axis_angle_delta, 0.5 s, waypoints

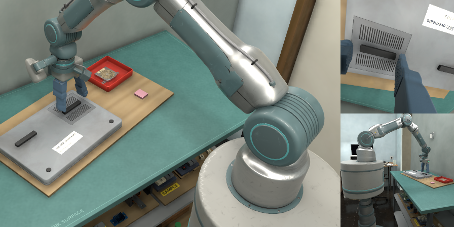R 651 145 868, -4 10 -99, -23 97 11, 74. Base. Camera -283 661 1818, 51 -53 -67, -66 -75 9

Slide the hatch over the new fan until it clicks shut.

position: 0.1 -0.1 8.1; rotation: -0.32 0.95 0.02 0.1; gripper: 9.0
